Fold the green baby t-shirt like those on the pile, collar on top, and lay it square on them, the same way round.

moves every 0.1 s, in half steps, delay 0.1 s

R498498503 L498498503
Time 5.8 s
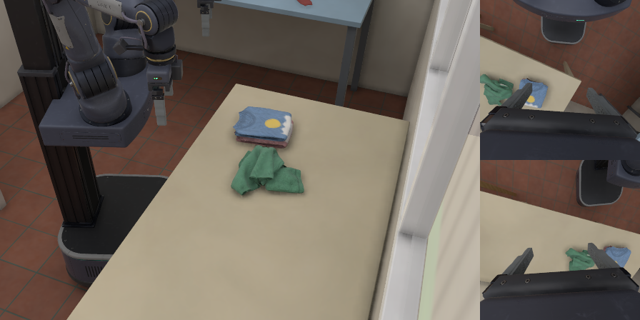C542 R460679492500600500502500600110e396619537 L479683607500600500502500600110e426619665

B501497498
B504488491
L498500499 B509476483
B513464474
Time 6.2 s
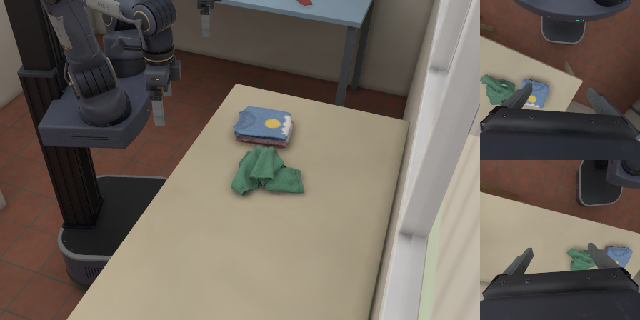C542 R459678489500600500504500600110e395619535 L480683604500600499504501600110e427619663

B516455468
R498500496 B519447461
B520442458
L497498500 B521438455
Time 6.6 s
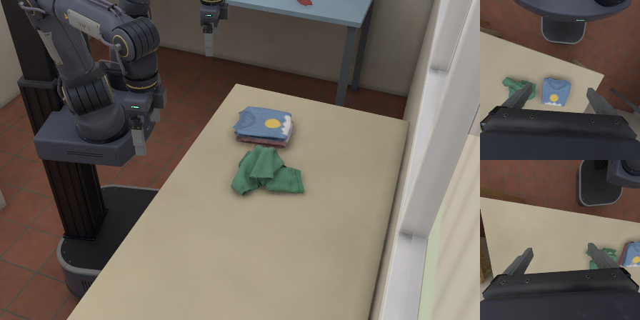C542 R452678461500600500514500599110e394619516 L485683574500600500513500599110e437619640

B521436454
B521440456
B520443459
B517450464
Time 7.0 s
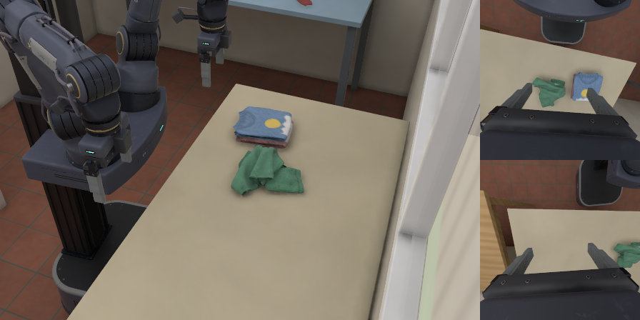C542 R439679427500600500527500596110e389619489 L486683534500600500526500596110e448619607

B514458470
B511469478
B507483487
hold
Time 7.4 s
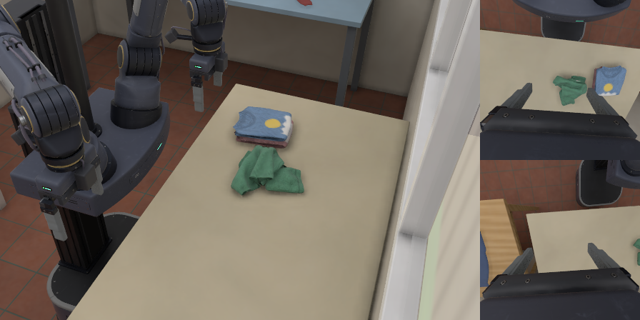C542 R429679406500600501534499594110e383618471 L484683510500600500534500594110e452618583

hold
hold
hold
hold
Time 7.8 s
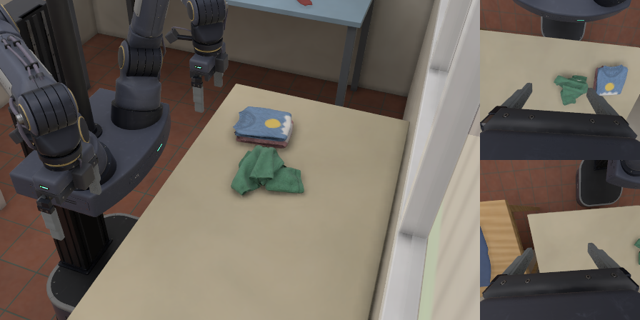C542 R429678407500600500535500594110e383618470 L485683510500600500534500594110e453618581

hold
hold
R510504514 L501504506
R524512524500498500496 L504512508500500500496
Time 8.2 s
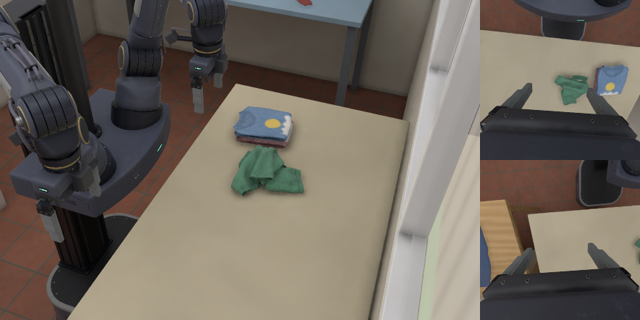C542 R429679406500600500535500594110e383619469 L484683510500600500534500594110e453619581

R536516532500496500500 L506516512
R540518538500496500494 L508518513500500500492
R543522543500496500500 L507520515
R548526546498496499494 L510524514500500500491
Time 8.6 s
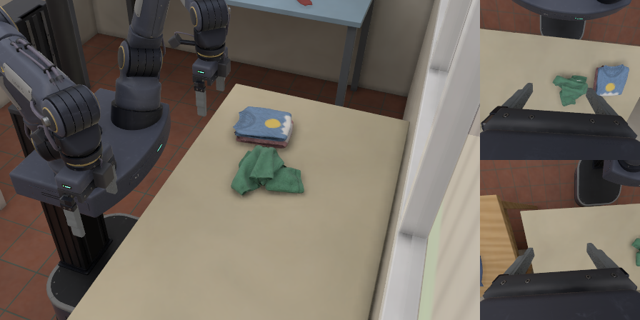C542 R437682413499600500533500595104e383619469 L486687511500600500534500594102e453619581

R553528549500496500500 L510526517
R558528553501494498497 L510528517498500499496
R562530558501494498500 L510528517
R564534559498494499496 L512530518500502500495
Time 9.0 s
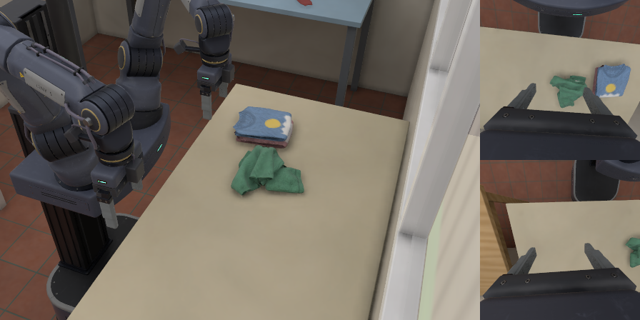C542 R449689423500600500529500596097e383620466 L489693514500600500534500594095e454619583

R568536563500494500500 L513532519
R573536563500494500496 L515534518500500500495
R572536565501494498500 L516534519
R572538568501494498496 L515536520500500500495
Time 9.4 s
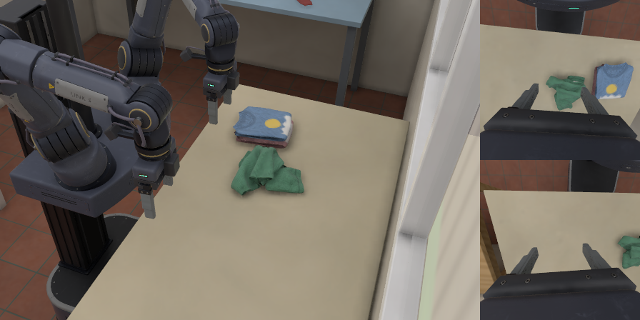C542 R464697436499600500525500597089e388623457 L492700517499600500535500594085e456619583

R576540570500492500500e565534443 L514536522
R578540569498492499496e574538447 L514538522500500500495
R577538568500494497500 L513536519
R578540569501494498496 L515538520498500499495
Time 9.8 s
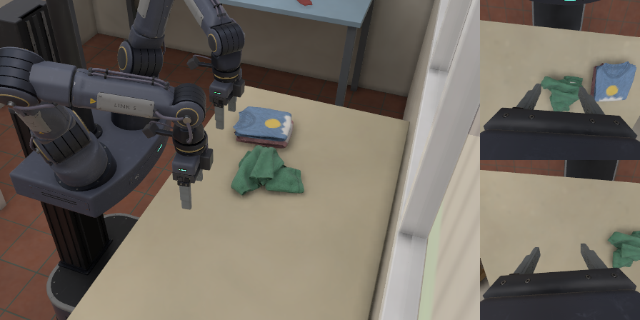C542 R480705450500600500520500598081e401629446 L495708522499600500535500594075e457620584

R580542571500492500500 L515538520
R578540569500492500496 L515538520500500500496
R577540568501494498500 L514536522
R577540568500494497497 L515536520500502500495
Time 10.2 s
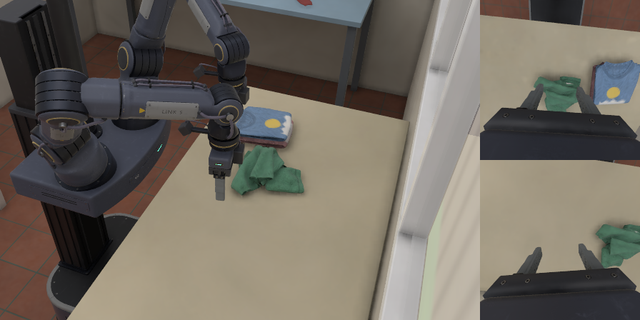C542 R497714464499600500515500599073e421637442 L499716525499600500535500594066e460621583

R573538566500494497500 L513534519
R572536565501494498496e588546525 L513534519501500498496
R568536560500494500500e581548527 L513532519
R566534559498494499497e578548535 L513532516500500500496
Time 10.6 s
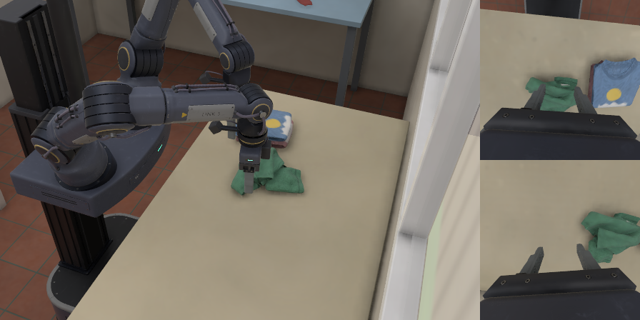C542 R512723478499600500511500599066e440646446 L502724529500600500535500594057e463622582

R564532559500494497500 L513532516
R561532555501494498497 L511530515498500499497
R556530549500494500500 L510526514
R553528547 L510524514500502500497
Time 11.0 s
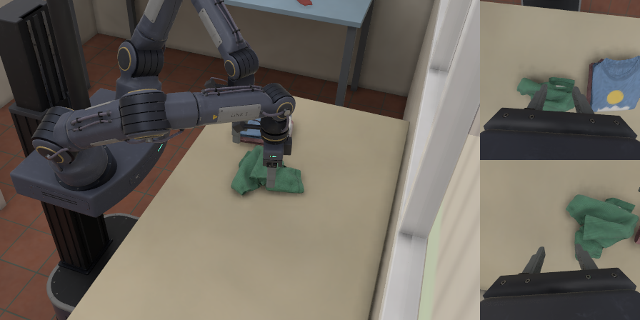C542 R526730489499600500506500600060e455655454 L505731533500600500535500594050e466624581

R548524543500496497500 L508522513
R542522537500496497497 L508520510
R536518532501496498500 L506518509
R531516529500496500500 L504514508500500500497
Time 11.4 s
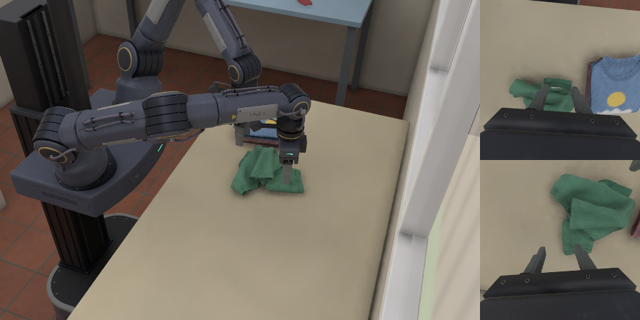C542 R536735498500600500504500600057e465663465 L507736535500600500536500593047e469625580

R523512523 L503512507
R517510517 L501508506
R509504509 L500504503
hold
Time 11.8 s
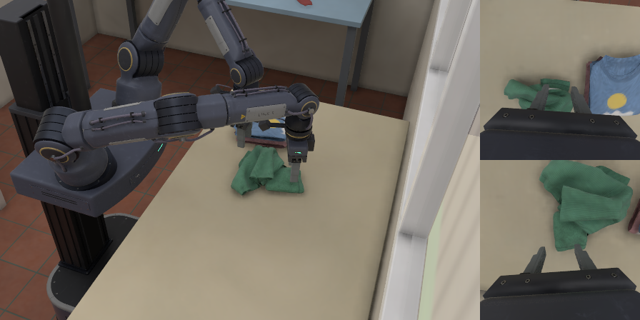C542 R541738503500600500502500600057e469668471 L508738536499600500536500593044e470626580

hold
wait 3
R497496500 L496496499
hold
hold
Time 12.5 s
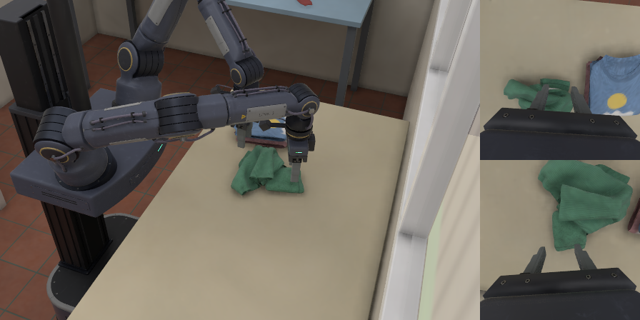C542 R541738503500600500502500600057e470668472 L508738536500600500536500593044e470626580

R498498499
hold
L498500499
R497508498 L498508499
R497516498 L498516499498500499496
R501524496500502500500 L498524499
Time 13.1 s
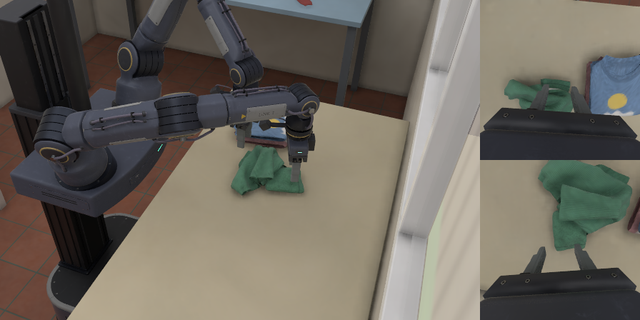C542 R541738503500600500502500600057e470669472 L508738536500600500536500593044e470626579

R501528496501504498500 L500528497500500500493
R501532496 L500532497
R499532494500502500500 L500532497
R500528497500502500500e507522497 L498528499
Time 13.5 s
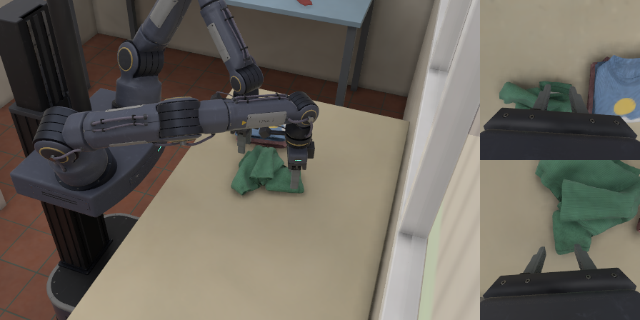C542 R541744502500600500504500600057e470671471 L508744536500600500536500593037e473628577

R500524497e506522495 L498524499
R498520499 L498520499
R497516500 L500516500
R497514500 L500514500
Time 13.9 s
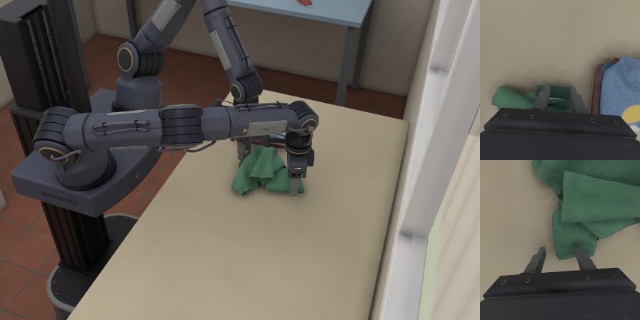C542 R542750501500600500505500600057e471675470 L508750535500600500536500593037e476631574

R498514499 L500514500
R498512499 L501512498
R498510499 L500510500501500498497
R497510500 L498508499501500498496
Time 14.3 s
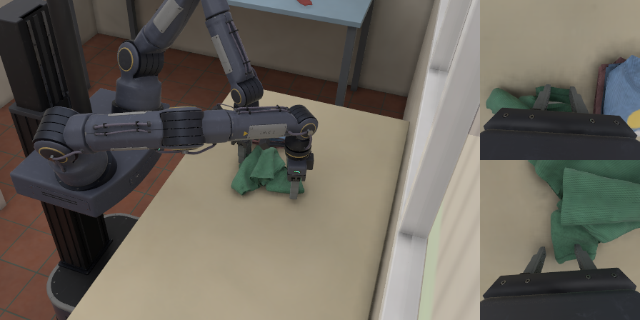C542 R542753501500600500505500600057e472676470 L508753535500600500536500593037e478632572

R498510499 L498506499500500500509
R498510499
hold
hold
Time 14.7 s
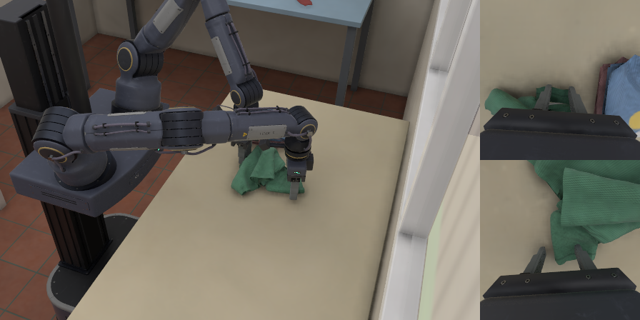C542 R542753501500600501505499600057e472676470 L509754535500600500536500593033e478633571

hold
hold
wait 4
R498506499497502500492 L499504502500500500497
R498504499497502500485 L499502502500500500490
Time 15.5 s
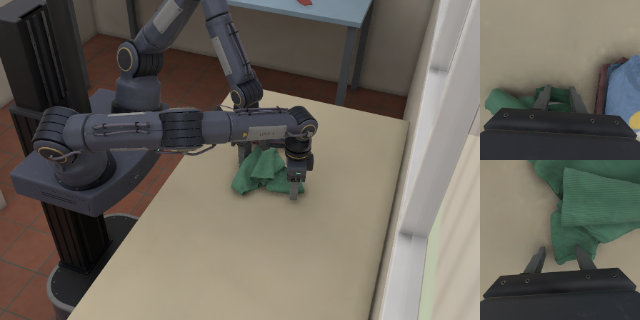C542 R542753501500600501505499600057e472676470 L509754535500600500536500593036e478633571

L499502502500500500490
R498504499496500499500 L497502500500500500490
R497504498
L497502500500500500503
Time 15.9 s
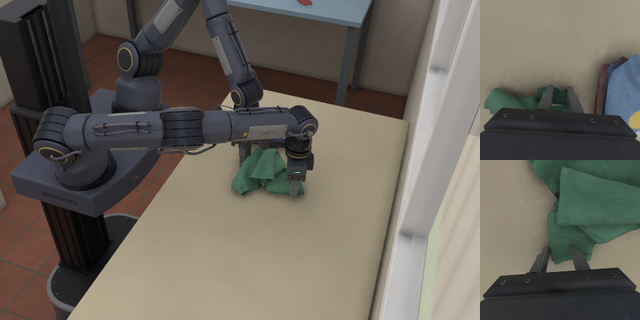C542 R542753501500600501505499600043e472676470 L509754535500600500536500593026e478633571

hold
hold
R497506498497500500492 L496502502500500500495
hold
hold
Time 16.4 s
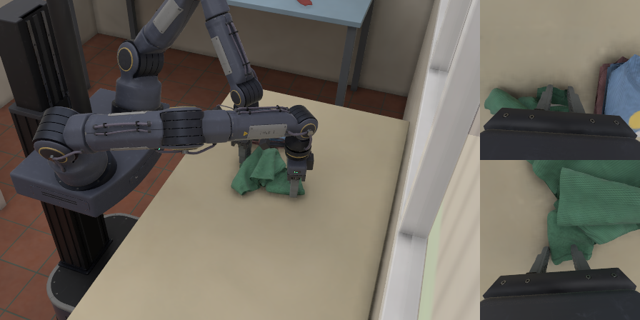C542 R542753501500600500505500600043e472676470 L509754535501600500536500593029e478633571

hold
hold
hold
R497504498500500500490 L497502500500500500497
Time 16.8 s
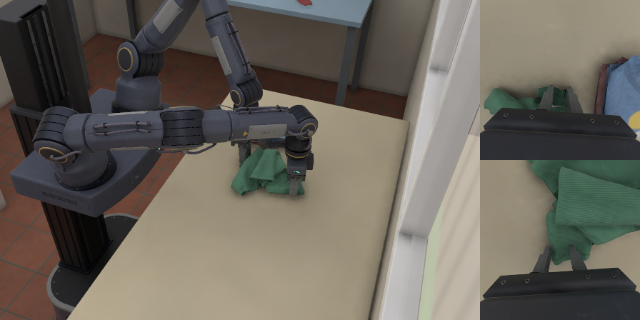C542 R542753501500600500505500600035e472676470 L509754535501600500536500593024e478632571

R497504498500500500490
hold
hold
R497506498497500500494 L499502502502498501496
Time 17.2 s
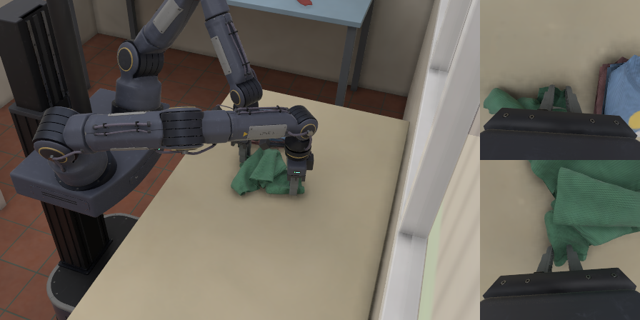C542 R542753501500600501506499600026e472676470 L509754535501600500536500593021e478632571

hold
L497502500499500502500
hold
R497504498498498499492 L497502500500500500496
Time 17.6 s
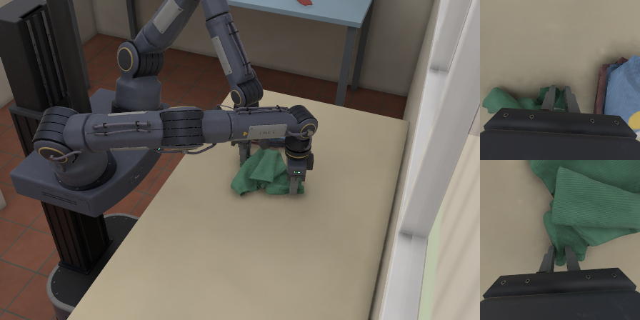C542 R542753501500600500506500600020e472676470 L509754535500600500536500593017e478633572

hold
hold
R498506499499500502500
R498506499499500502494 L497502500500500500493
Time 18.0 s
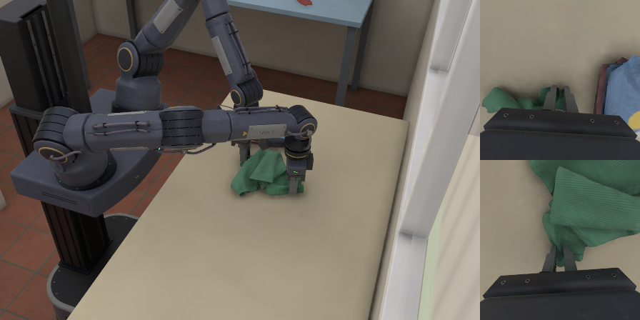C542 R542753501501600500505500600013e472676470 L509754535500600500536500593013e478633572

R498506499500500500494 L497502500500500500493
hold
R497504498
R497504498497500500500
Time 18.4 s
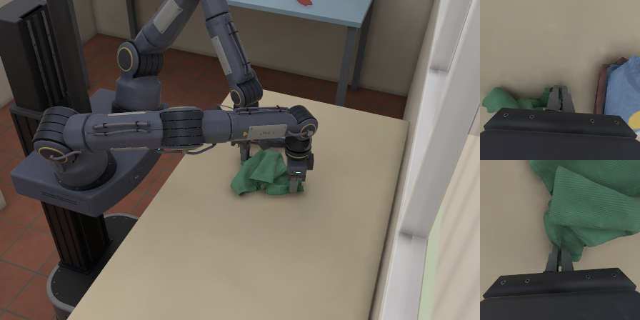C542 R542753501500600501505499600005e472676470 L509754535500600500536500593005e478632571

hold
hold
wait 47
R495496497500502500500 L497494500500502500500
R492488494500504500500 L496484499500504500500
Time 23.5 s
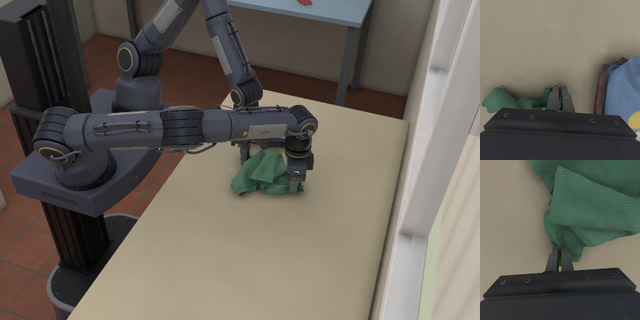C542 R542753501500600500505500600005e472676470 L509754535500600500536500593005e478632571

R491478491500506500500 L495474497500504500500
R491468491500508500500 L493468495500506500500
R490462490500508500500 L493462495500506500500
R488460489500510500500 L492460497500508500500
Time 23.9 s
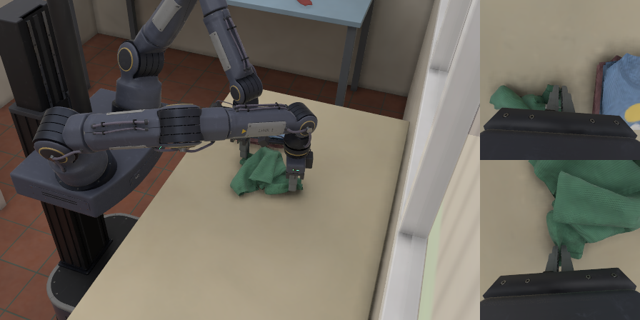C542 R541749500500600500509500600004e470673469 L508749535500600500539500592005e476630574

R488456486500512500500 L491456496500508500500
R488456486500512500500 L491456496500510500500
R486458485500512500500 L492456494500510500500
R484458484500512500500 L492458494500510500500
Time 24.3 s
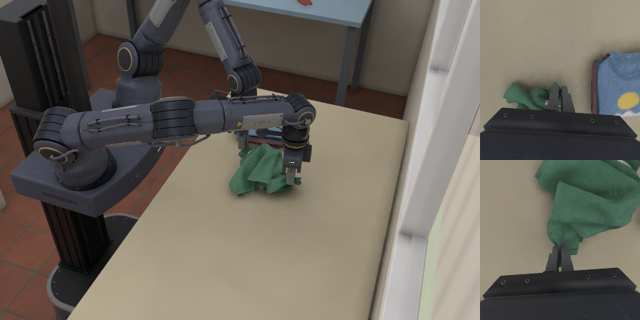C542 R539740497500600500517500599004e467667467 L507741534500600500544500590005e471627578

R483458483500514500500e484480484 L492458494502512501500
R479456481500518500500 L492458494500514500500
R474454474500522500500 L489456492500518500500
R469454468500526500500 L487454491500522500500
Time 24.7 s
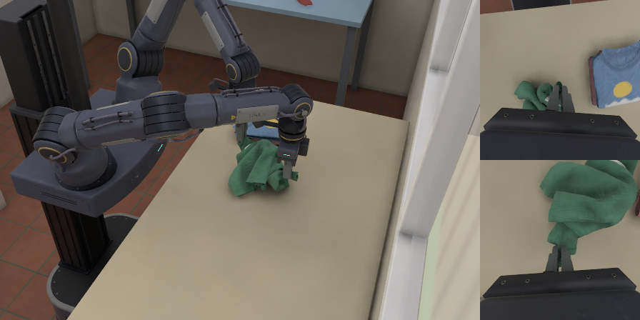C542 R535732493500600500527500596004e463661463 L505732532500600500552500585005e468625582

R464454465499528502500 L487452491500524500500
R460450462499532502500 L488450489500526500500
R457450460500534500500 L487450491500528500500
R454448461500534500500 L485450490500528500500
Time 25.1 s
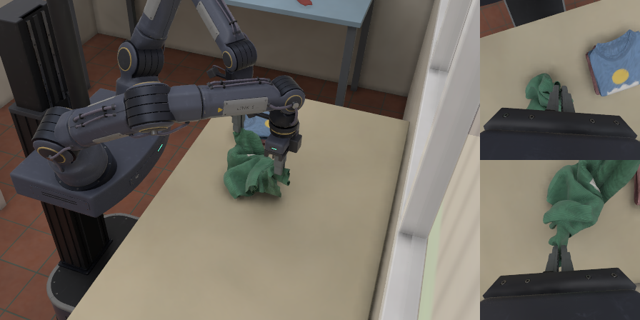C542 R528722486500600499547501589004e456653459 L503722530500600500566500575005e464623585

R451448458500536500500 L485450490500530500500
R452450461500536500500e451466476 L485452490500530500500
R453452460500538500500 L486452488500530500500
R453452462500536500500 L486452488500530500500
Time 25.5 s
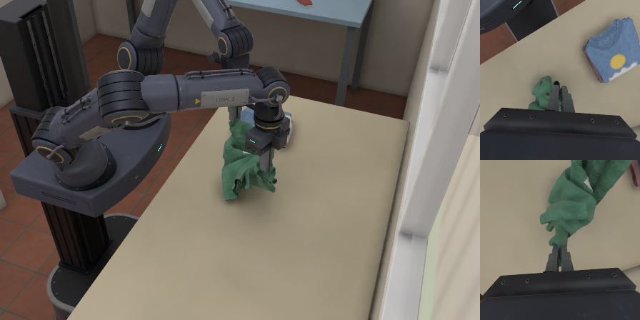C542 R519711477500600500568500573004e444644453 L500712528500600500581500559005e461621588

R451454466500536500500 L487454491500530500500
R453454470502534501500 L486454492500530500500
R455454473500532503500 L487456494500528500500
R457458477499530502500 L490458493500526500500
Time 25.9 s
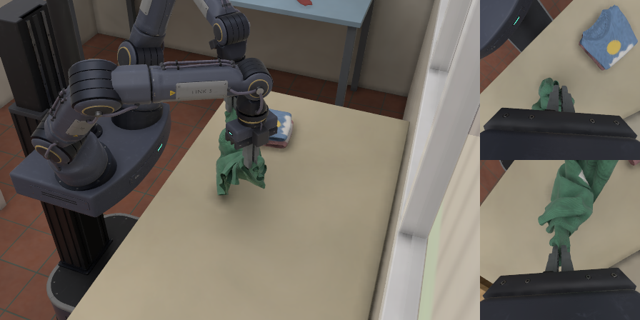C542 R509702470500600500585500553004e433637451 L498702526500600500592500540005e459620590

R459460481500530500500 L492460494500524500500
R459460486500530500500 L491460496500524500500
R456458489500530500500 L491460496500524500500
R454458490500528500500 L491460496500524500500
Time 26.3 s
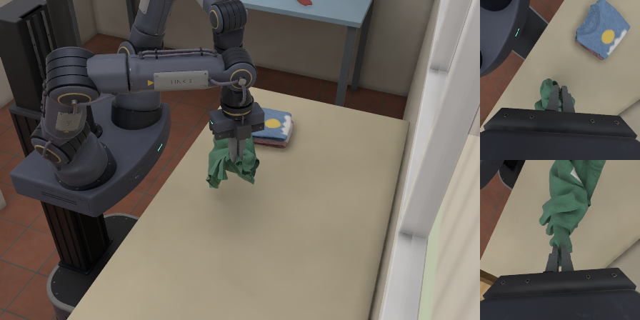C542 R501693465500600500594500533004e423631452 L496693524500600500597500522005e458620591

R454458490500528500500 L491460496500524500500
R451458490499530502500 L491458496500526500500
R451460493499530502500 L491460496500526500500
R450460494500530500500 L491460496500524500500
